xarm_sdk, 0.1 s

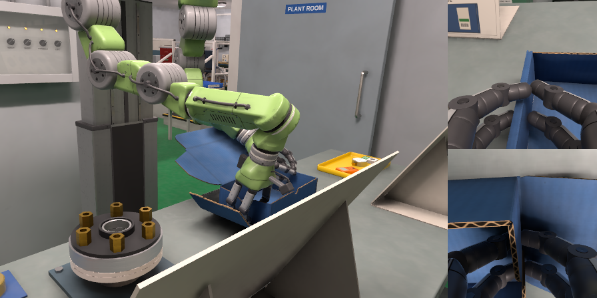R 555 -110 900, -26 0 -97, 0 -100 0, 0, tips 18 -8 143, 18 4 142, -18 7 143, -18 -5 143. L 543 114 944, 80 22 -55, 18 -97 -14, 0, tips 19 15 145, 18 1 138, -18 -12 145, -18 13 145. Base. Camera 999 -721 1269, -62 74 -27, 76 65 5
right.set_servo_cartesian([554.6, -110.0, 899.9, -179.9, 15.1, 0.0])
right.set_gripper_position(0)
right.move_thumb(18.0, -8.5, 143.3)
right.move_index(18.4, 3.9, 142.2)
right.move_middle(-18.4, 7.1, 143.3)
right.move_ring(-18.4, -5.4, 143.0)
left.set_servo_cartesian([543.2, 114.3, 944.5, -166.0, -55.3, -1.3])
left.set_gripper_position(0)
left.move_thumb(18.5, 15.0, 145.5)
left.move_index(18.4, 0.7, 138.1)
left.move_middle(-18.4, -12.4, 145.5)
left.move_ring(-18.4, 13.2, 144.7)
base.move(0.0, 0.0, 0.0)

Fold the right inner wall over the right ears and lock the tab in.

right.set_servo_cartesian([549.1, -110.9, 886.8, -180.1, 16.4, -0.1])
right.move_thumb(18.1, 9.7, 133.7)
right.move_index(18.4, -21.2, 126.4)
right.move_middle(-18.4, -20.9, 126.3)
right.move_ring(-18.4, 22.5, 125.0)
left.set_servo_cartesian([542.7, 116.5, 936.5, -166.0, -54.4, -1.0])
left.move_thumb(18.5, 6.0, 141.5)
left.move_index(18.4, -0.3, 140.0)
left.move_middle(-18.4, 2.6, 138.5)
left.move_ring(-18.4, 0.2, 139.7)
